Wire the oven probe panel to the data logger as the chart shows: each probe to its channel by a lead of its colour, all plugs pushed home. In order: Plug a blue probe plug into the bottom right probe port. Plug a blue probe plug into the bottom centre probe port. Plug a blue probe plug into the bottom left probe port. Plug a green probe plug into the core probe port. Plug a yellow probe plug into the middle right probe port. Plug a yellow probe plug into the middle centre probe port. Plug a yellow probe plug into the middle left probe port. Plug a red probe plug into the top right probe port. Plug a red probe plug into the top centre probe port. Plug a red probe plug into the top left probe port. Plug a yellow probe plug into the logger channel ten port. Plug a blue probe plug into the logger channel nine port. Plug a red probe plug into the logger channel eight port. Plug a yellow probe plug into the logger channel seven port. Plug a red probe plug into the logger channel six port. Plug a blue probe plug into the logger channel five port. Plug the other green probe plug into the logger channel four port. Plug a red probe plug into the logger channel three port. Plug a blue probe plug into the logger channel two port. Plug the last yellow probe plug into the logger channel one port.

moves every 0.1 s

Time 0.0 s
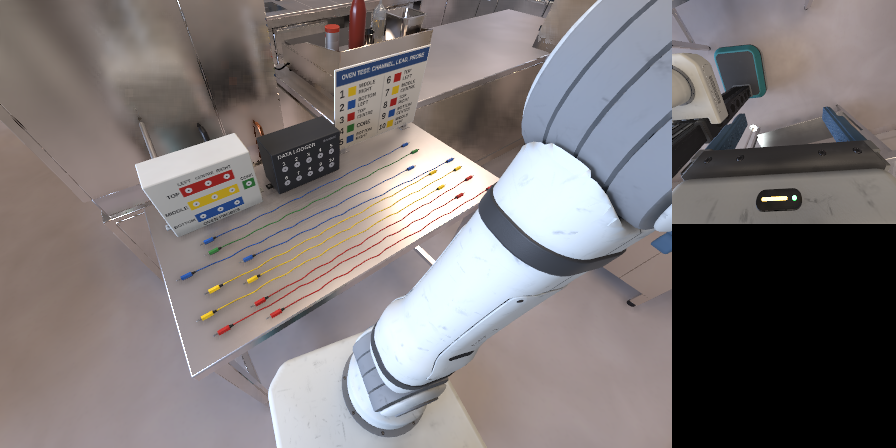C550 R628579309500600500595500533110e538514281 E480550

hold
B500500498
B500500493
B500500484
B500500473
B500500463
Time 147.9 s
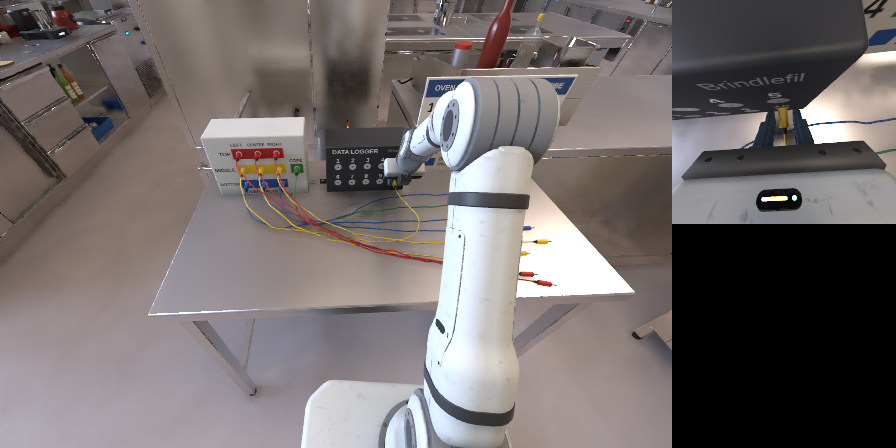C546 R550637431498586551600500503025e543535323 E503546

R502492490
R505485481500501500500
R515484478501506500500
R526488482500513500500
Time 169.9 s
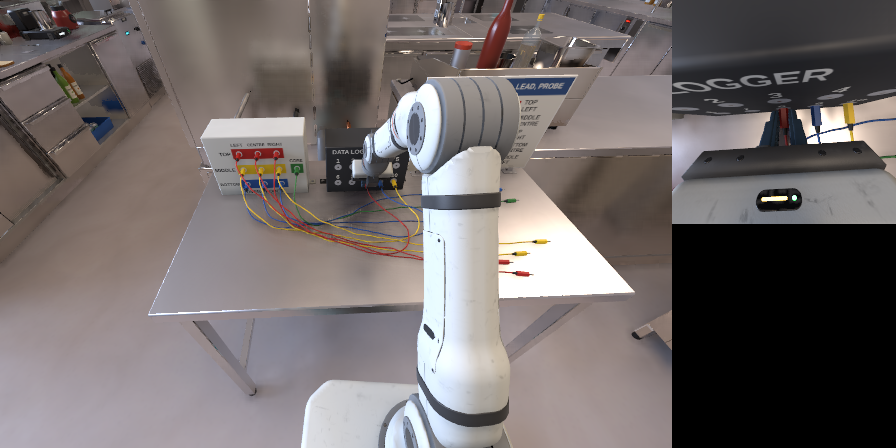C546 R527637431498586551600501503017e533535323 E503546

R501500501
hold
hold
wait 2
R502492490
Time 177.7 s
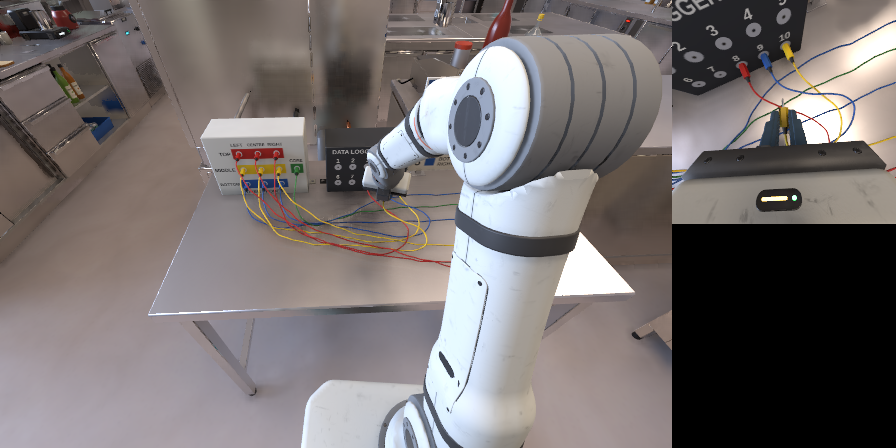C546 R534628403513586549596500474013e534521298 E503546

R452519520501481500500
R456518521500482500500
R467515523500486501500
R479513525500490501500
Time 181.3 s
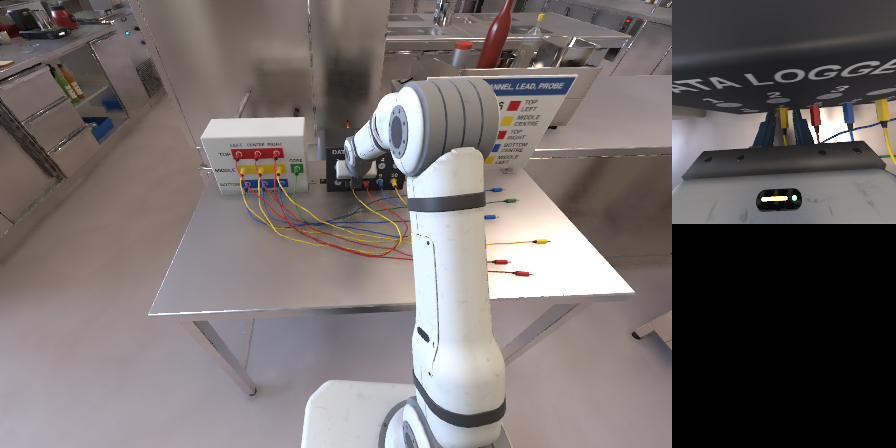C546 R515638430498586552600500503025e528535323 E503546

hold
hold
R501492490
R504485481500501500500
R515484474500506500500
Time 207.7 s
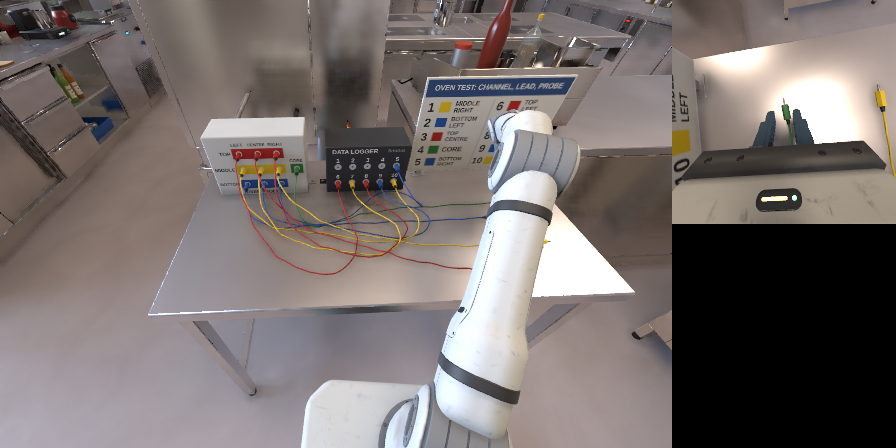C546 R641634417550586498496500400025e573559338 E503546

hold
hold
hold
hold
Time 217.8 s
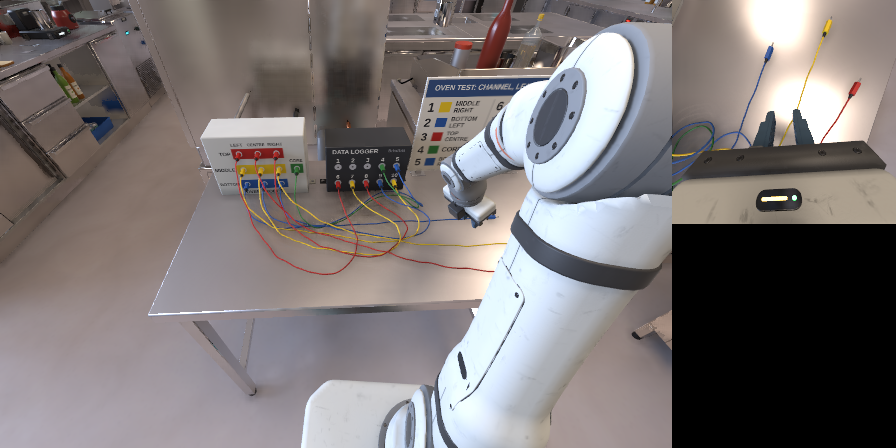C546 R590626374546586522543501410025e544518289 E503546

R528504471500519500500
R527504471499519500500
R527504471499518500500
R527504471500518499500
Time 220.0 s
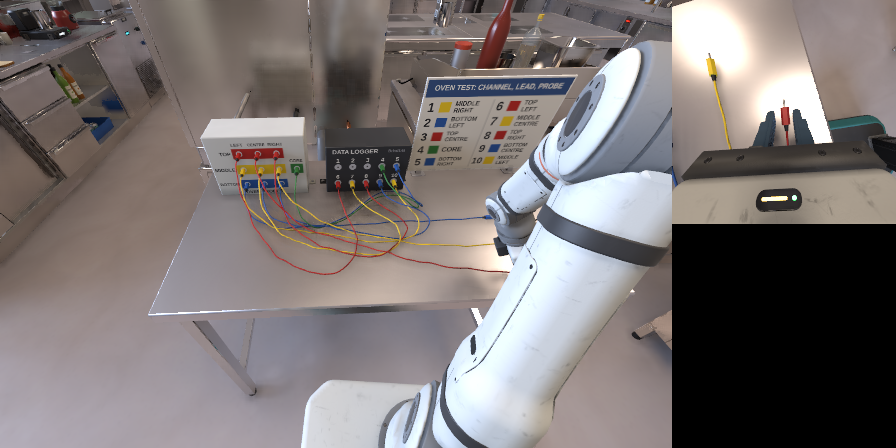C546 R617642348550586493485500401025e557522297 E503546

R502513500
R500508500
R500504500
hold
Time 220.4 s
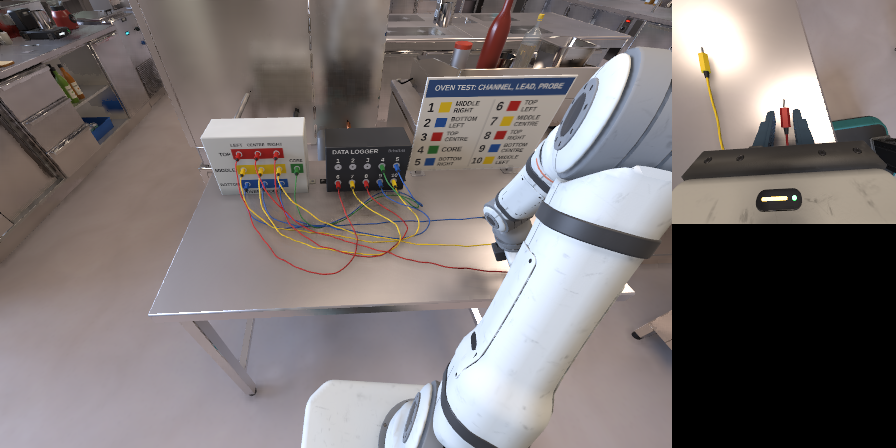C546 R618646348550586493486500401025e558524299 E503546

hold
R500502500500500500475
hold
hold
hold
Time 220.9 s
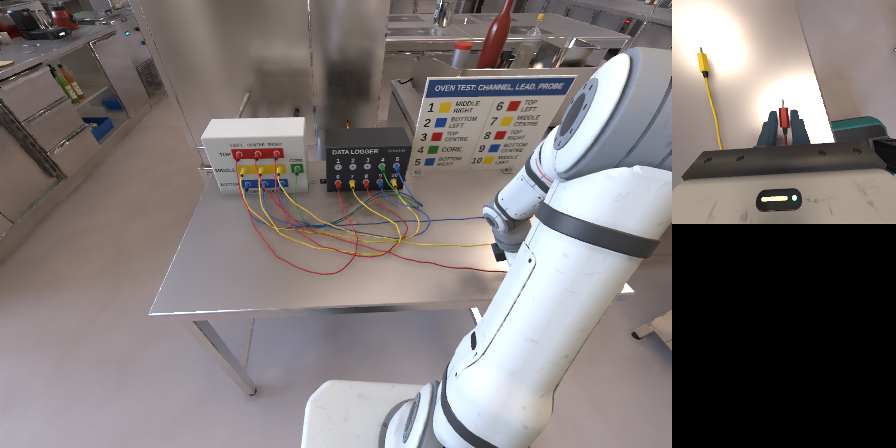C546 R617646348550586492486500401014e559524300 E503546

hold
hold
hold
hold
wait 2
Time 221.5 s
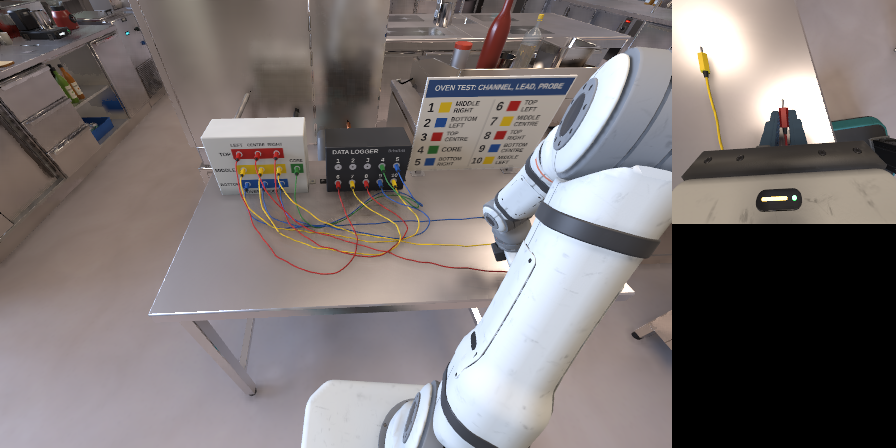C546 R617646348550586492486500401013e558524300 E503546

R497490502501497500500
R493479504501494500500
R485474508500490500500
R477476515500487500500
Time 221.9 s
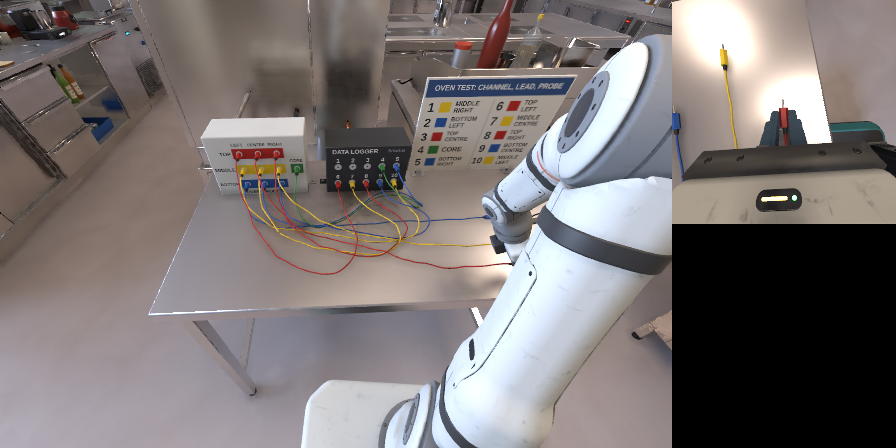C546 R613637351551586499497500400013e554521294 E503546

R471478521500484500500
R467479523500482500500
R466480525500482500500
R466481525500482500500
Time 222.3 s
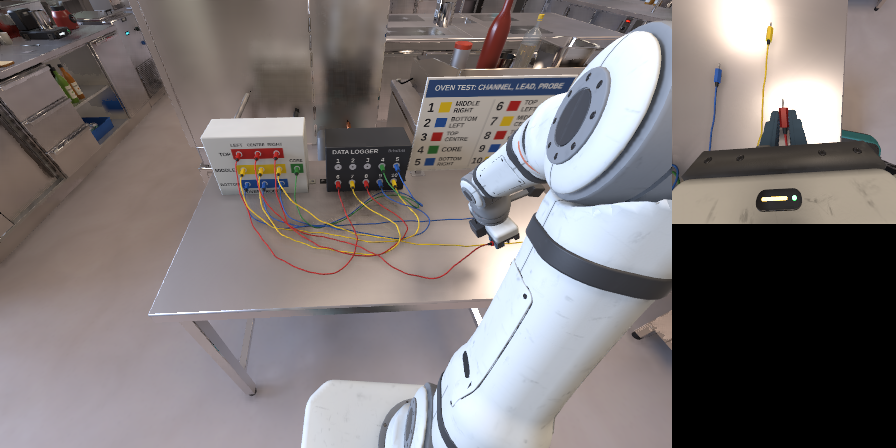C546 R599628361550586512523500403013e547518287 E503546

R466481525500481500500
R466482524500481501500
R465483525500482501500
R465485525500482500500
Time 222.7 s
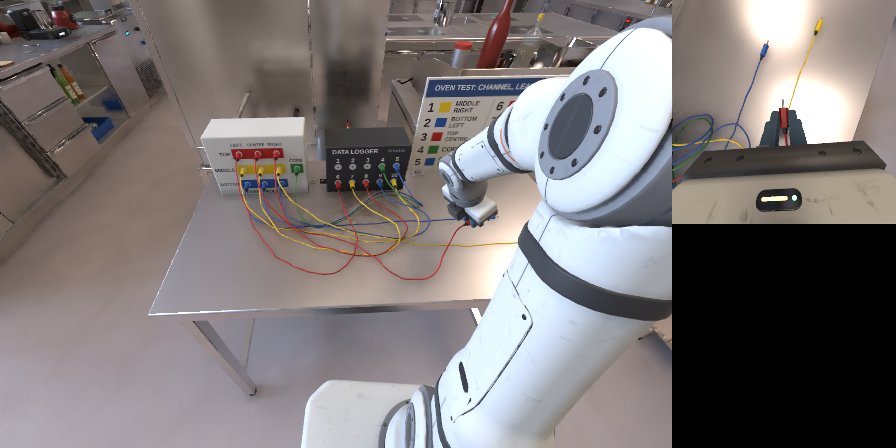C546 R584621372545586525549500413013e542516283 E503546

R465488525500481500500
R465490524500481501500
R465492524500482501500
R465493524501482500500
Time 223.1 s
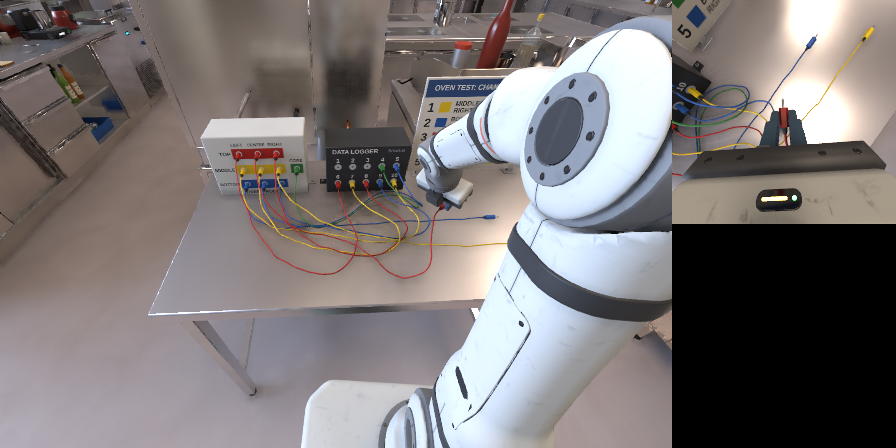C546 R569617383536586535571500429013e540516283 E503546

R465496525501481500500
R465498524500481500500
R464500524500482500500
R464502523500482501500
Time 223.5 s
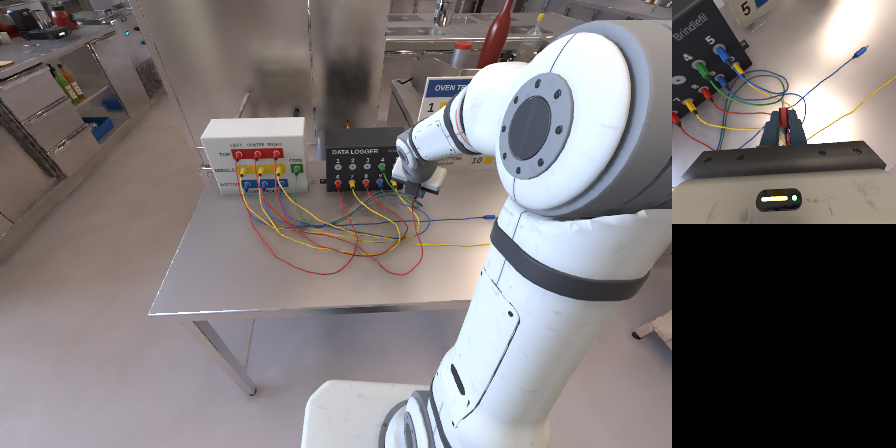C546 R554616394525586544587499451013e538517287 E503546

R464503523500481501500
R464504523500481500500
R464505524501482500500
R465505523501482501500
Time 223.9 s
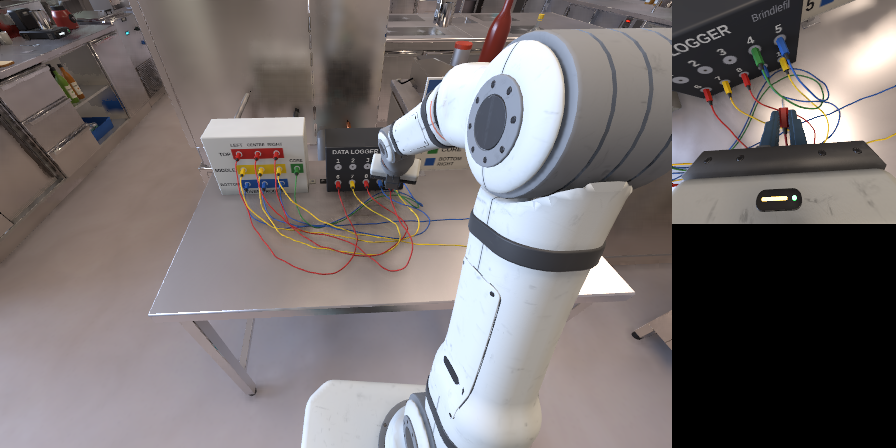C546 R540618403514586549596499473013e536519294 E503546

R469504522500482501500
R475504521500484500500
R481505523500488500500
R486506526500492500500
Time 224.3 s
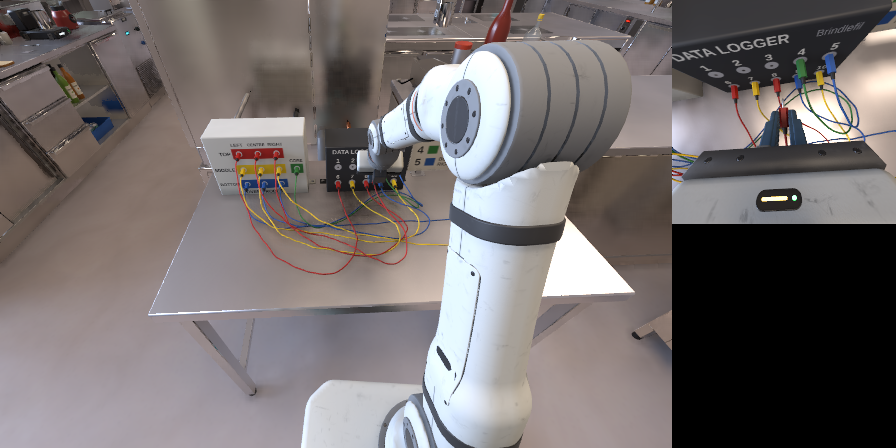C546 R528620414502586550600500497013e534523302 E503546

R492507526500494501500
R496506524501496501500
R499503519501498500500
R499501513
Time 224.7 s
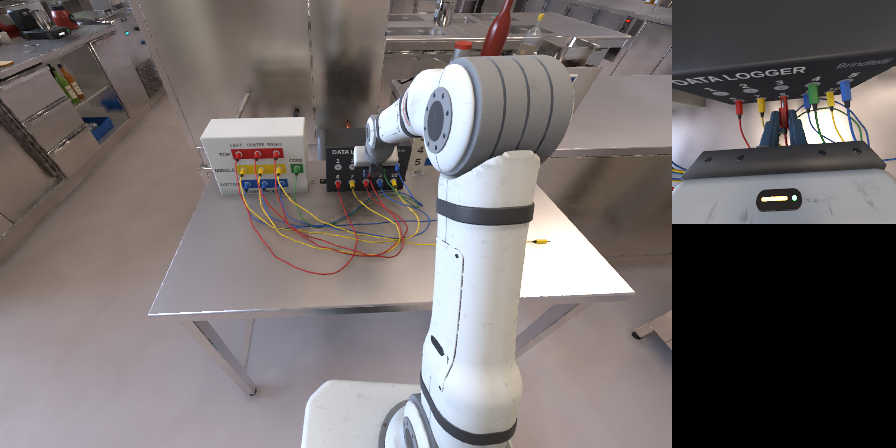C546 R527623424499586551600500503013e534527311 E503546

R500500507
hold
hold
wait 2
R500499503
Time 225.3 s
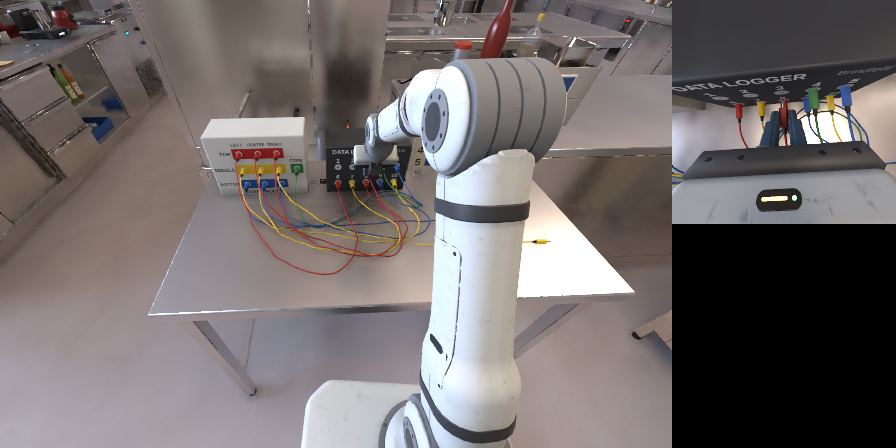C546 R527623425499586551600500503013e534528312 E503546

R499499507
R499499509
R499499509
R499499509
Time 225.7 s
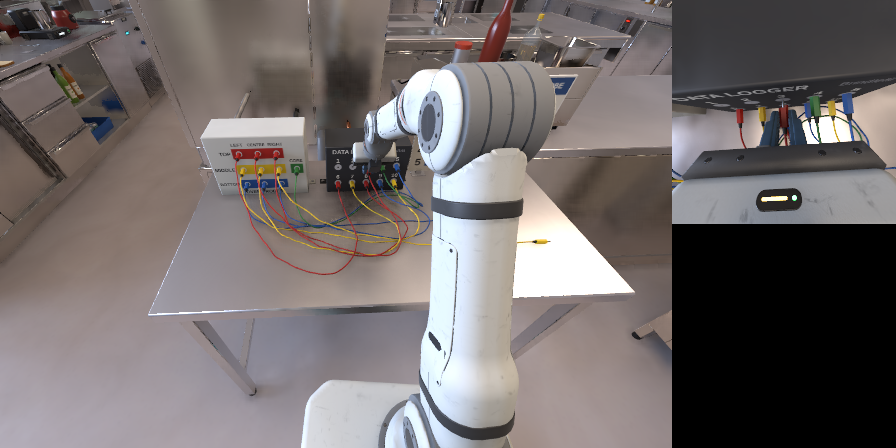C546 R527623428499586550600500503013e534529315 E503546

R500499511
R500499512
R500499513
R500499512
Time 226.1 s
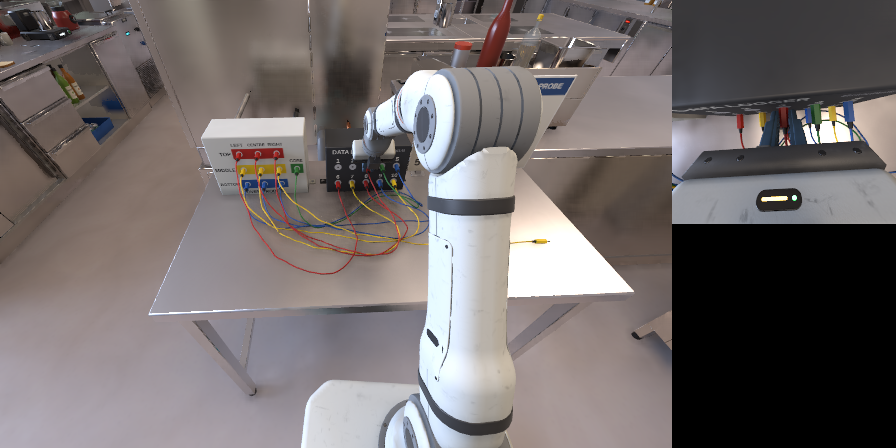C546 R527623431499587549600500503013e533531318 E503546

hold
hold
R500499504
R500499501
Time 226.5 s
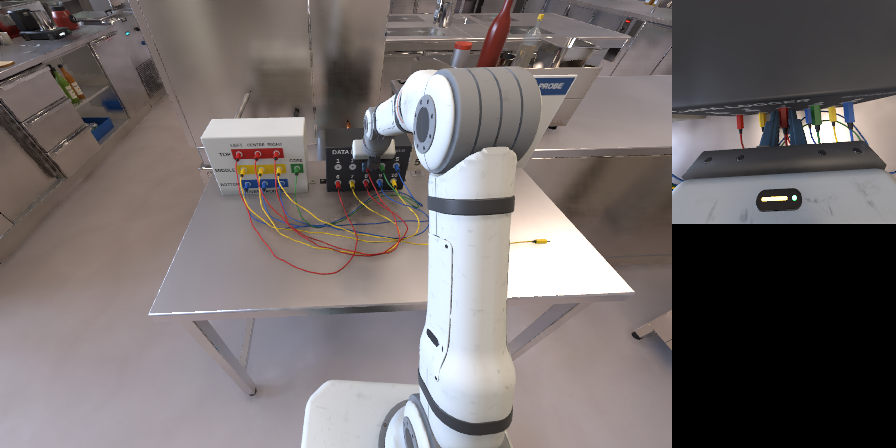C546 R527623431499587550600500503013e533531318 E503546

R500499500
hold
hold
R500499501501500500512
R500499502
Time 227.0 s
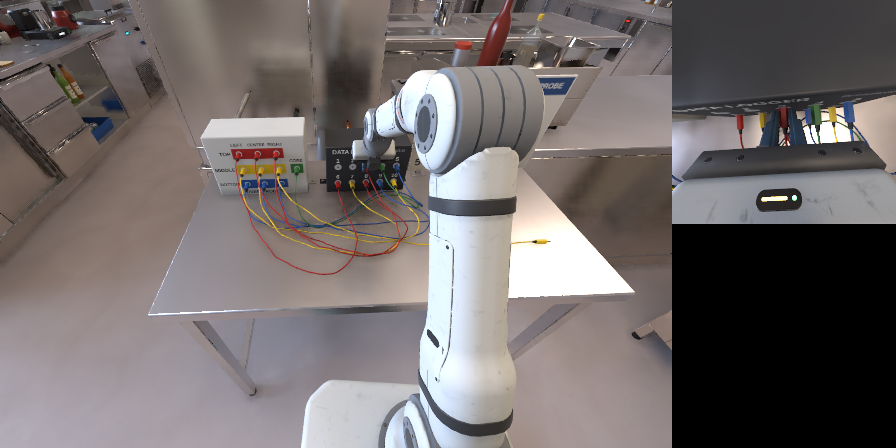C546 R527623431499586550600500503013e533531317 E503546

hold
hold
hold
hold
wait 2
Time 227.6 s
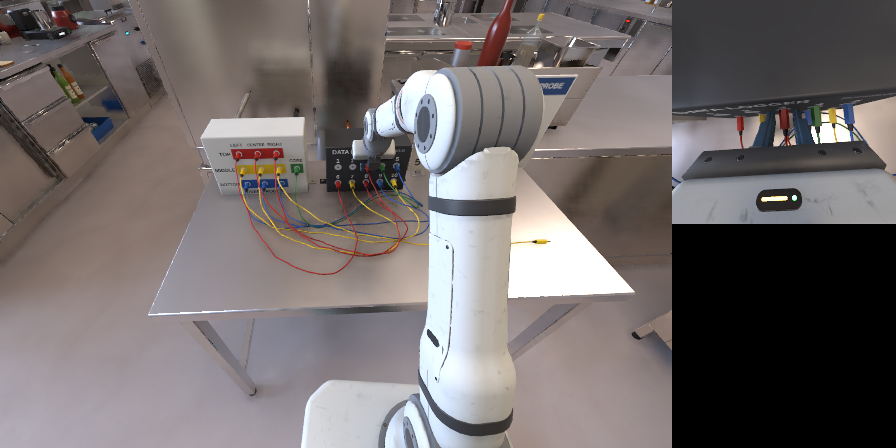C546 R527622431499586551600500503025e533531317 E503546

R502492490
R506485481500501500500
R520485479500506500500
R535491483499513500500
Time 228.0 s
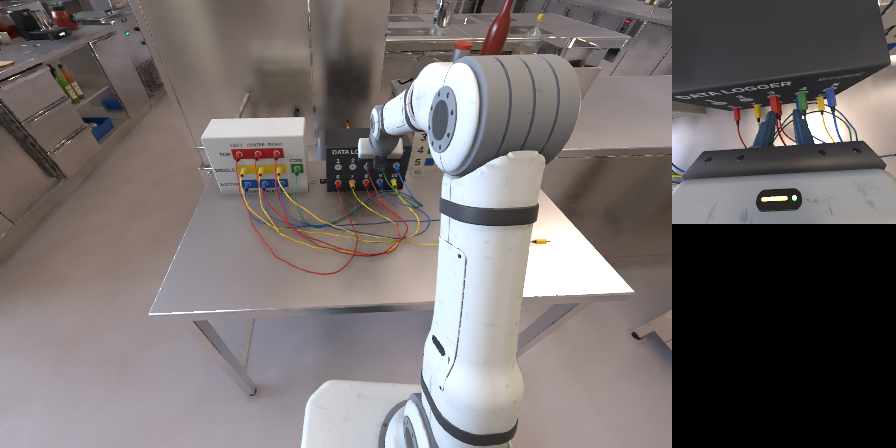C546 R532618424502586551600500496025e535527311 E503546

R546496486499517500500
R550496486500518500500
R551496485500519500500
R551496486500520500500
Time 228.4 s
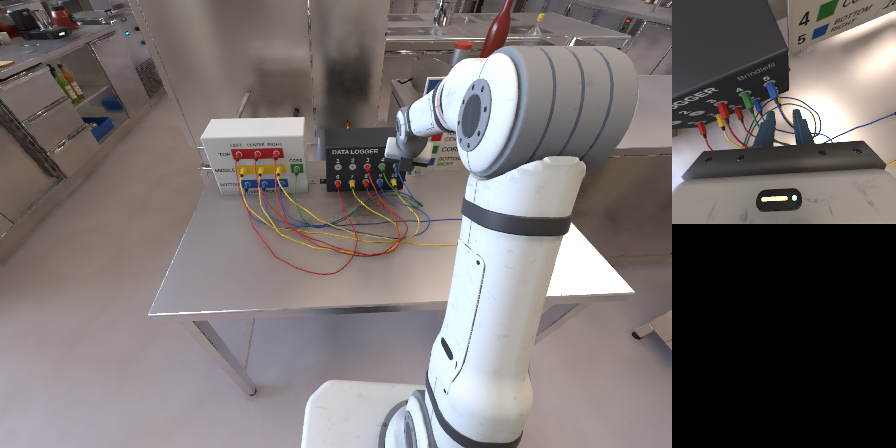C546 R554616417515586549595501469025e539524305 E503546

R550498486500519500500
R549499487500519500500
R547500487499519499500
R544502487499519499500
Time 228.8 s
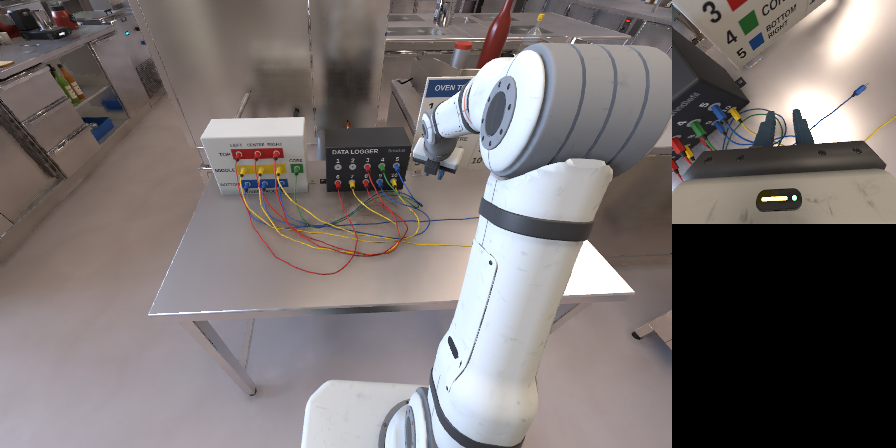C546 R574616411528586542583500444025e544523304 E503546

R543504487500519500500
R544507487500519500500
R542509488500519499500
R540512488500519499500
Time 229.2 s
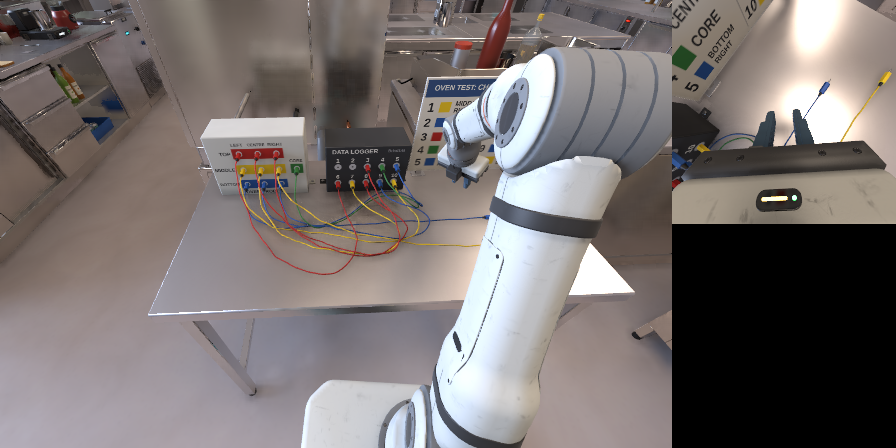C546 R592619405539586533564500423025e548525305 E503546

R537514488500519500500
R535515489500519500500
R533517490500519500500
R530517490500519500500
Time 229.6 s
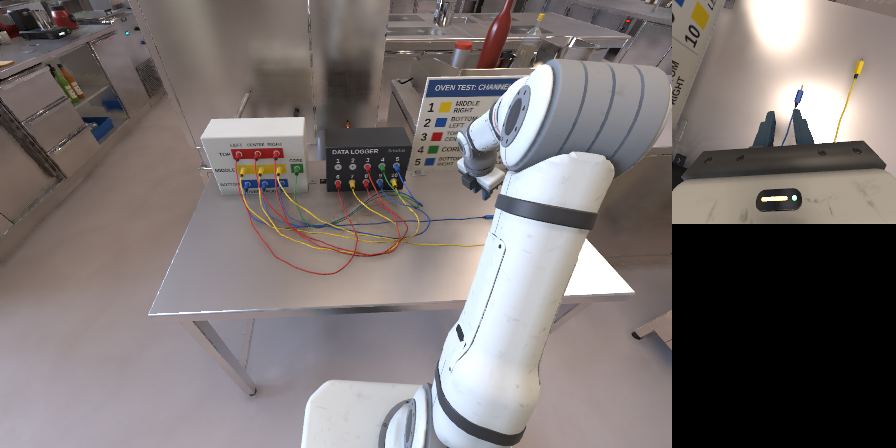C546 R606625401545586522543501410025e553528311 E503546

R526516491499516499500
R521516493499513499500
R516518497500510500500
R511519499500508500500
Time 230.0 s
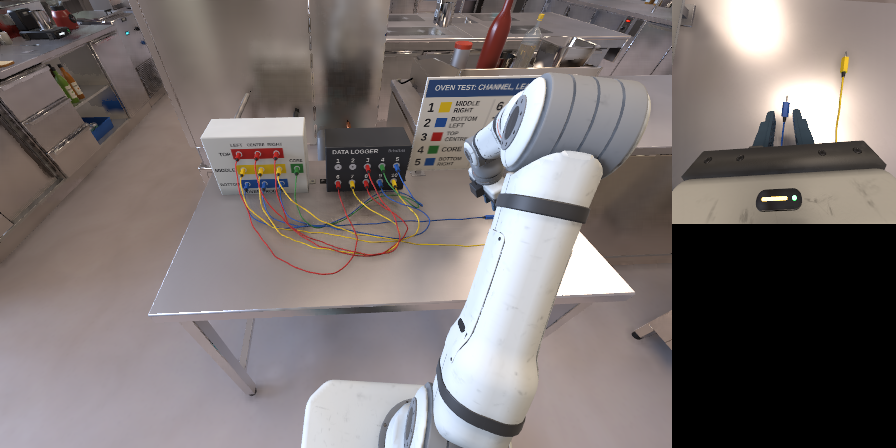C546 R616634398549586511522500402025e558533316 E503546

R505513500
R501504500
hold
hold
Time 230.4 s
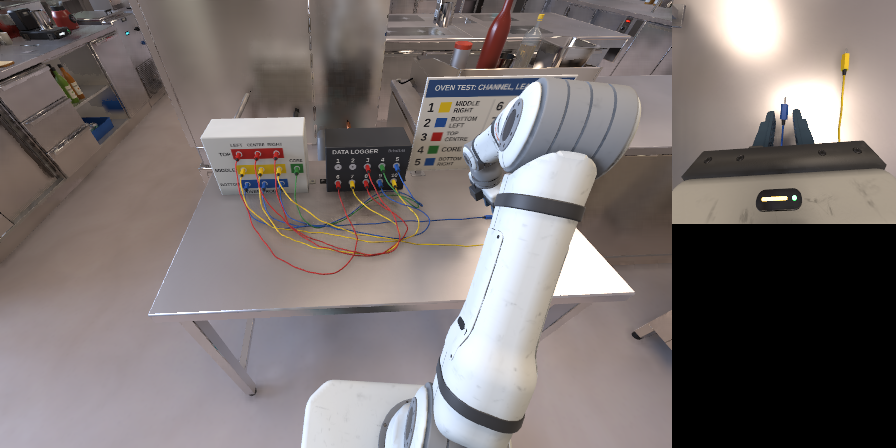C546 R616636398550586510520500402025e559534319 E503546

hold
R503505501500504500500
R505510501500508500500
R506513502500510500500
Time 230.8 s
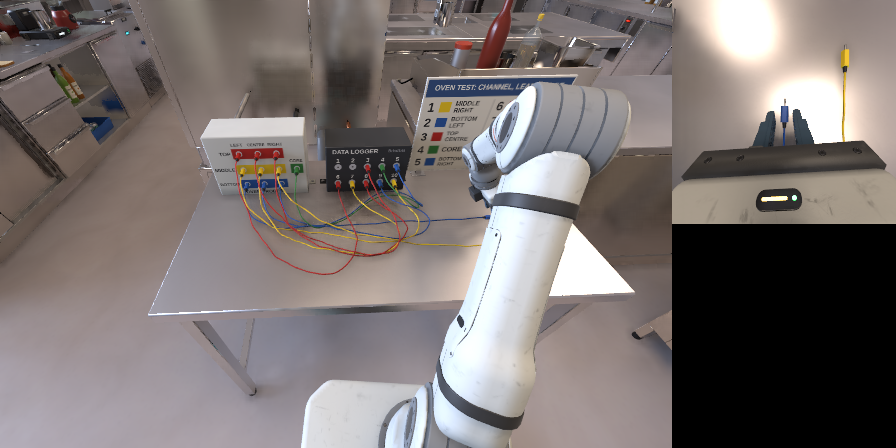C546 R618638398550586507514500401025e560536321 E503546

R506514501500510500500
R504515501500506500500
R502517500500502500500
R501511500
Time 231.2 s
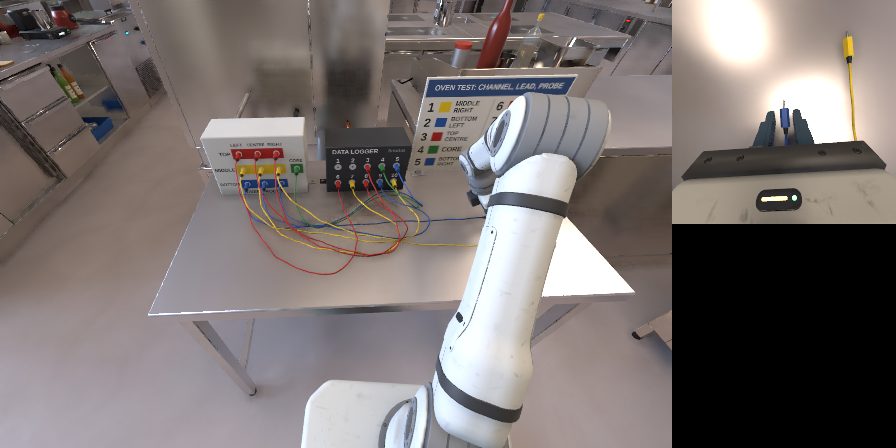C546 R619645398550586502505500400025e562541325 E503546

R500505500
R500501500
R500501500500500500476
hold
hold
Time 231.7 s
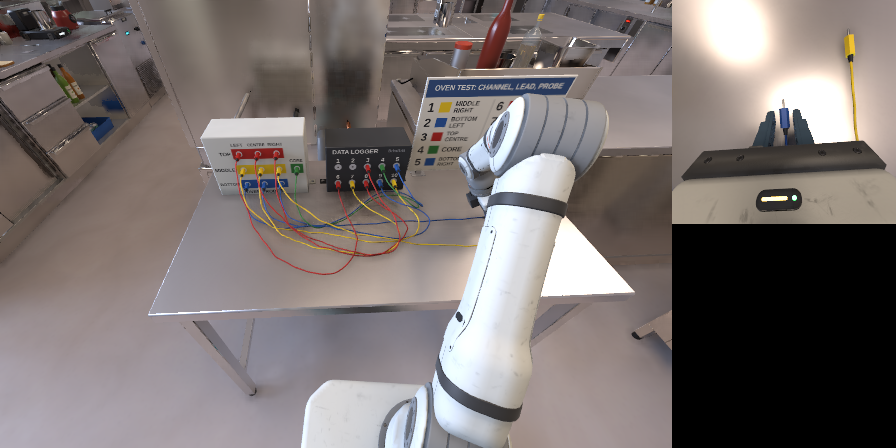C546 R619646399551586502505500400022e562541326 E503546

hold
hold
hold
hold
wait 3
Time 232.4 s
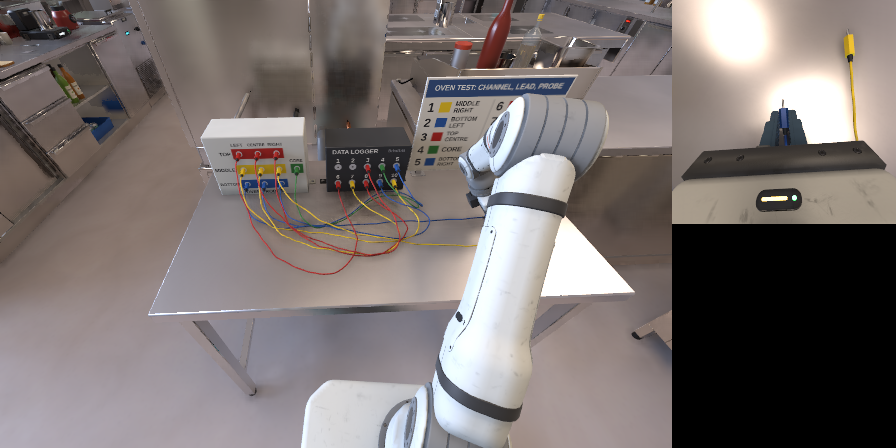C546 R619646399551586502505500400013e562541326 E503546

R496489501501498500500
R490476501501495500500
R479471501500490500500
R469474503499485500500
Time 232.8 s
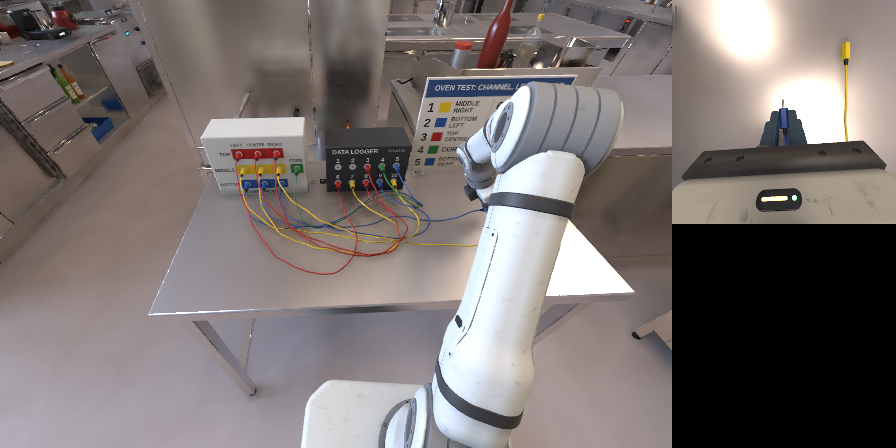C546 R613637399550586508516500401013e559536321 E503546

R461476506500482500500
R455476505500481500500
R453476504500481500500
R454477505500481501500
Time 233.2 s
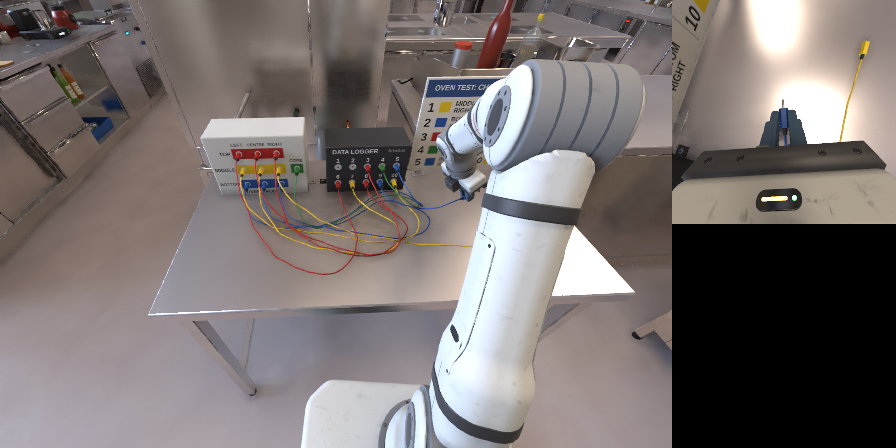C546 R594627402546586522543500409013e550528312 E503546

R454479505500481501500
R454481505500481500500
R453484505500481500500
R453487505500480500500
